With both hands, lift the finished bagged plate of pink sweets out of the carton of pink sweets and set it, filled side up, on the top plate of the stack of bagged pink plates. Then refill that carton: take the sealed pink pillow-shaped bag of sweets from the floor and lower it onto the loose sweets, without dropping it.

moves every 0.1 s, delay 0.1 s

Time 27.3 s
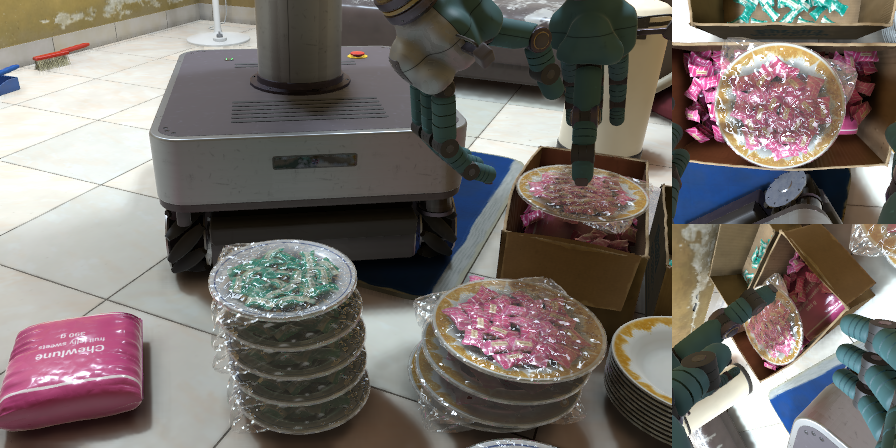C527 R564574476564574519429567479125t500422732i537576734m500575734r463575734e448416454 L605593504515599497460503408202t500633724i537369726m500369726r463369726e570404466

R502503503t500512500i500488500m500488500r500488500 L502507502e488514501
R504506505i500488500m500488500r500488500 L502512503e490518503
R506510507t500511500i500488500m500488500r500488500 L502518503e496522507
R507513509t500511500i500488500m500488500r500488500 L501523502e499524509
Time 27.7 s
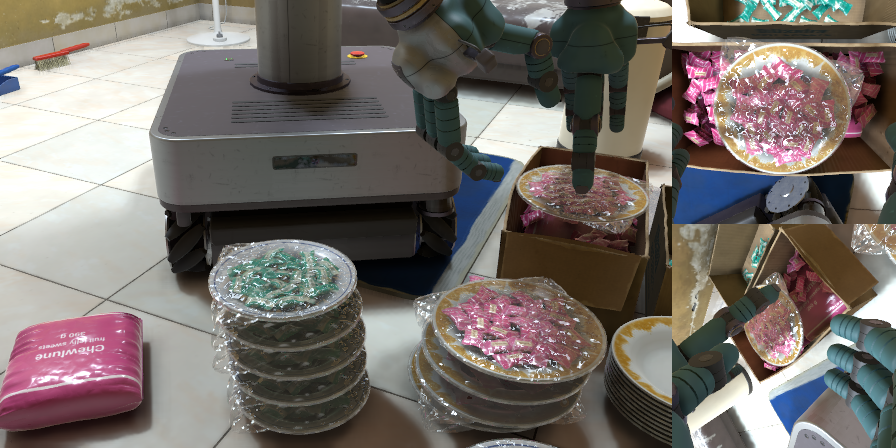C527 R565577477564574520429567479102t500432732i537563734m500563734r463563734e450417455 L606597505514599497460503408202t500633724i537369726m500369726r463369726e568408467

R508513509t500511500i500488500m500488500r500488500 L501525501500501499500e499525510
R508514509t500512500i500488500m500488500r500488500 L500526501t500495503i500503502m500503502r500503502e498526511
R508514509t500512500i500488500m500488500r500488500 L499524500t500493505i500505504m500505504r500505504e498524511
R508513509t500512500i500488500m500488500r500488500 L499520501t500494504i500505504m500505504r500505504
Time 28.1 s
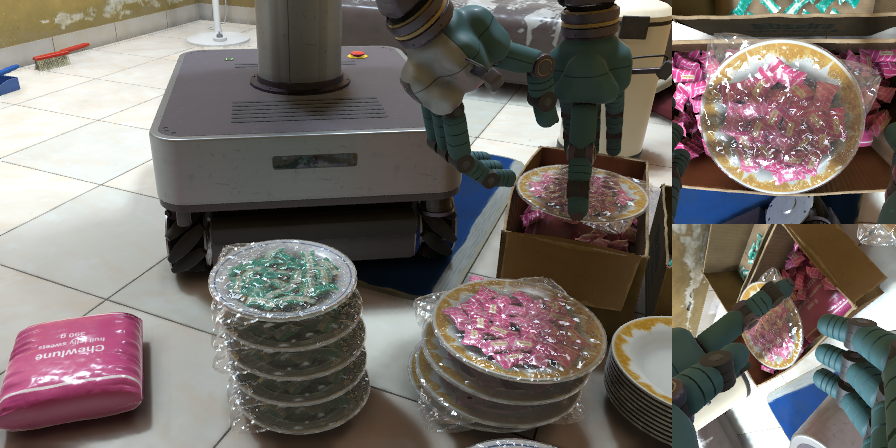C527 R569583481564574520429567479075t500445732i537548735m500548735r463548735e454423458 L606609505514599498459504409202t500631725i537370727m500370727r463370727e568418471

R507511507499501500500t500512500i500495500m500495500r500495500 L500514499t500495504i500506504m500506504r500506504
R505508506t500505500i500495500m500495500r500495500 L500508500t500495503i500507504m500507504r500507504
R502504503t500505500i500497500m500497500r500497500 L500503501t500495503i500507504m500507504r500507504
R501500502t500502500i500499500m500499500r500499500 Lt500495502i500506503m500507503r500506503
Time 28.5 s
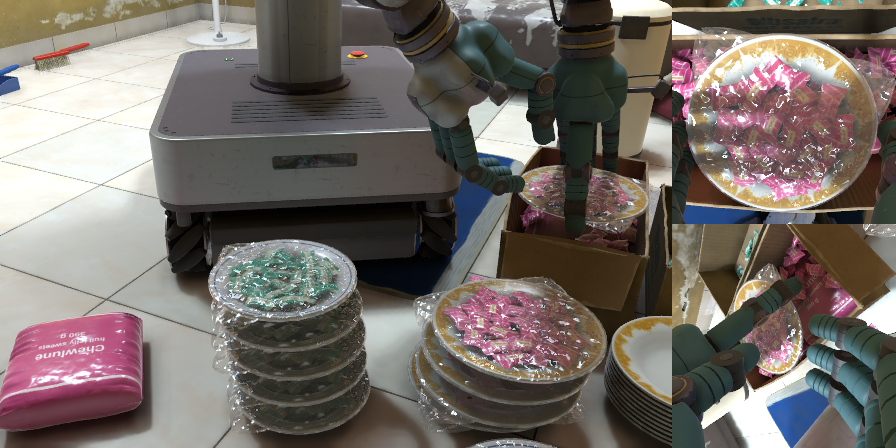C527 R572588483564574519429567479055t500456732i537539734m500539734r463539734e457429462 L606615505515599498460504409202t500625729i537378732m500377732r463378732e568424474

R500499500t500506499i500498500m500498500r500498500 Li500506502m500501500r500506502
Rt500501500i500499500m500499500r500499500 Lt500500499i500506501r500506501
Rt500504499i500498500m500498500r500498500 Lt500504498
Rt500499500i500501500m500501500r500501500 Lt500504498i500505500r500505500
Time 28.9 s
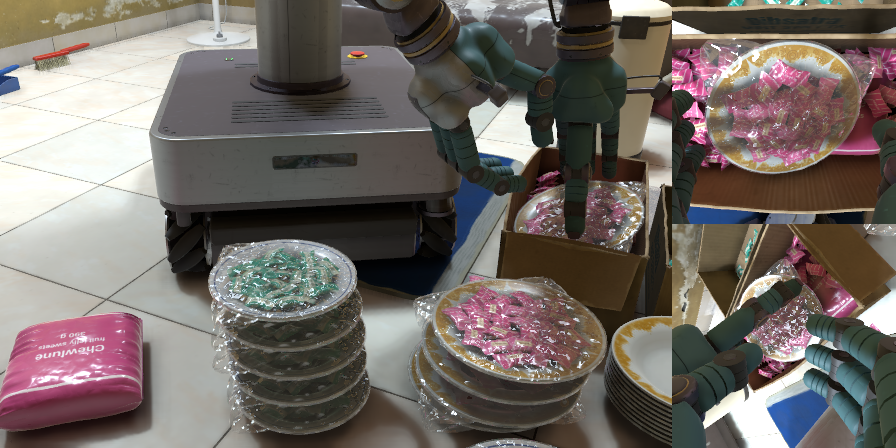C527 R572589483564574519429567479049t500460732i537537734m500537734r463537734e457430462 L606615505515599497460504409202t500621731i537386735m500380733r463386735e568425475

R500498501t500501500i500500501m500500501r500500501 Li500505500r500505500
Ri500500501m500500501r500500501 Li500504500r500504500
Ri500499500m500499500r500499500 L500498499i500504500r500504500
L499499499i500504500r500504500
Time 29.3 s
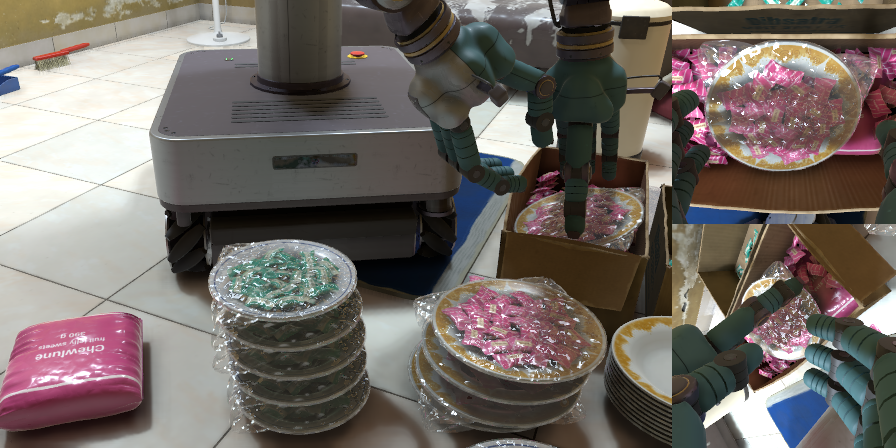C527 R572589483564574519429567479048t500461731i537537735m500537735r463537735e457430462 L606615505515599497460504409202t500625729i537392735m500379732r463392735e568425475

Li500504500r500504500
Li500504500r500504500
Li500504500r500504500
L500498500i500504500r500504500
